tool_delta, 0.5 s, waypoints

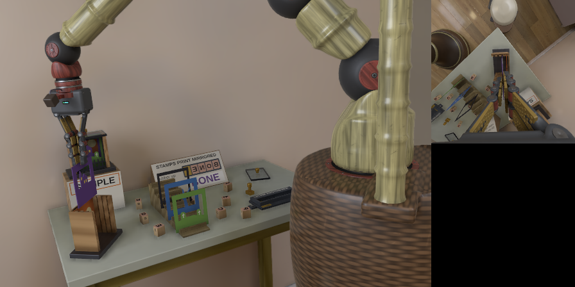R -374 286 1020, 0 100 0, -98 0 19, 1. Base. Camera 539, -2 26 97, 100 7 0

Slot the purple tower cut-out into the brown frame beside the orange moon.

R500500550499500500499 B500500500
